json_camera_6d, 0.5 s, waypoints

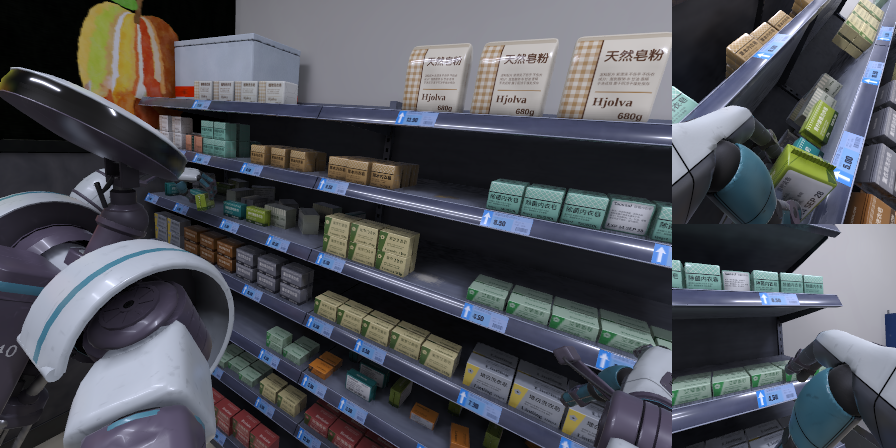R 438 246 542, 15 43 89, 90 -43 6, 119, tips 21 -14 152, 30 130 154, 6 130 154. L -523 -103 1349, 33 69 64, -91 40 3, 36, tips 23 -30 153, 30 -84 154, 6 -89 154. Base. Camera 1501, 10 -96 -26
{"right": {"position": [0.438, 0.246, 0.542], "rotation": [-0.410, -0.794, 0.449, 0.900, -0.433, 0.056], "gripper": 0.119, "thumb": [0.021, -0.014, 0.152], "index": [0.030, 0.130, 0.154], "middle": [0.006, 0.130, 0.154]}, "left": {"position": [-0.523, -0.103, 1.349], "rotation": [0.237, 0.595, -0.768, -0.914, 0.404, 0.031], "gripper": 0.036, "thumb": [0.023, -0.030, 0.153], "index": [0.030, -0.084, 0.154], "middle": [0.006, -0.089, 0.154]}, "base": [0.000, 0.000, 0.000]}

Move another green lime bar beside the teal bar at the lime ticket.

{"right": {"position": [0.438, 0.247, 0.543], "rotation": [-0.410, -0.794, 0.450, 0.900, -0.433, 0.056], "gripper": 0.119, "thumb": [0.021, -0.014, 0.152], "index": [0.030, 0.130, 0.154], "middle": [0.006, 0.130, 0.155]}, "left": {"position": [-0.545, -0.117, 1.441], "rotation": [0.009, 0.659, -0.752, -0.815, 0.440, 0.376], "gripper": 0.021, "thumb": [0.025, -0.054, 0.147], "index": [0.030, -0.070, 0.150], "middle": [0.007, -0.083, 0.152]}, "base": [0.000, 0.000, 0.000]}
